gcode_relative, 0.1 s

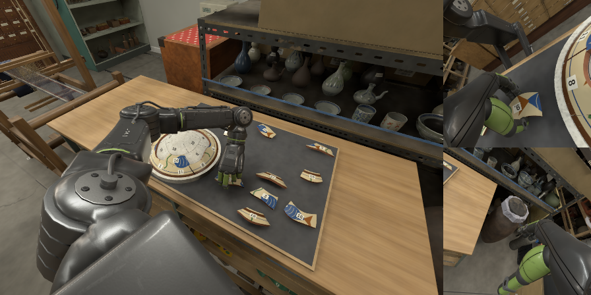R 334 -353 363, 0 0 -100, 100 0 0, 96, tips 15 -12 123, 21 106 124, 4 106 125, -13 107 122, -28 104 102. L 366 322 31, 0 -6 -100, 89 46 -2, 40, tips 15 -20 124, 24 -75 125, 6 -74 125, -10 -40 63, -21 -39 57. Base. Head 46 46. Camera 78 57 593, 49 50 -72, 71 -70 0

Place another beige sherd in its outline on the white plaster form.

T2 G91 G1 X-0.8 Y-0.2 Z8.4 A0.0 B0.0 C0.0 S24.7
